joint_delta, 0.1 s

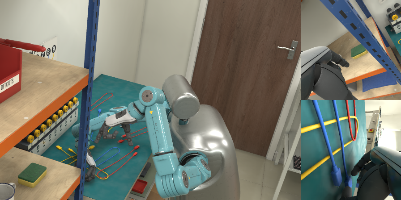R joints 89 18 -69 79 108 -62 -110, 587 64 783, 41 55 -73, -80 59 0, 16, tips 17 25 106, 17 69 108, 6 43 74. L joints 149 55 -66 99 95 -115 45, 475 299 1151, 0 0 -100, -100 0 0, 72, tips 15 12 123, 16 -105 124, 6 -44 74. Torso joints 105. Base. Camera 555 1476 1938, -14 -88 -46, -99 8 14

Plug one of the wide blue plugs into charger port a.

R497499500498499501497501t500500500i500501500m500500500 L500500500500500500500501t500500500i500500500m500500500 B500500500
